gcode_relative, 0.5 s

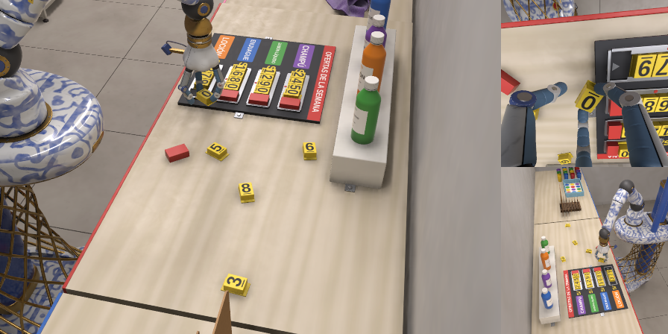R 401 299 69, -1 -1 -100, 56 83 -1, 47, tips 0 -39 147, 25 11 149, -26 12 149. Base. Camera 791 -866 945, -16 71 -68, 98 22 0

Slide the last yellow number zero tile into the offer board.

G91 G1 X-32.1 Y52.2 Z-4.8 A0.2 B0.0 C26.9 S32.5
